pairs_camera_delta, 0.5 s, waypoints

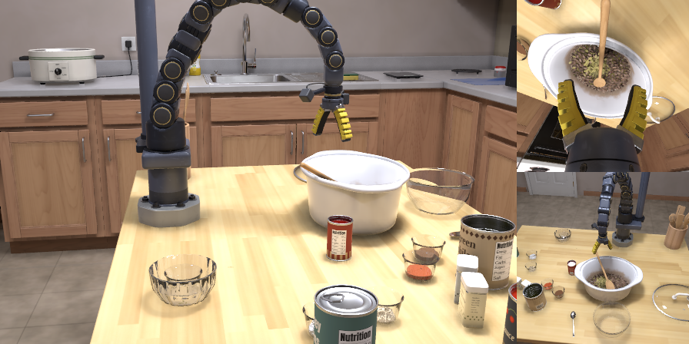R 175 -92 1355, 0 97 26, -61 -21 77, 69. Camera 1256, 0 -96 -27

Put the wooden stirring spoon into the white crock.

position x=-8 y=-64 z=-24 rotation rx=+0.3 ry=+0.0 rz=-0.1 grip=+18
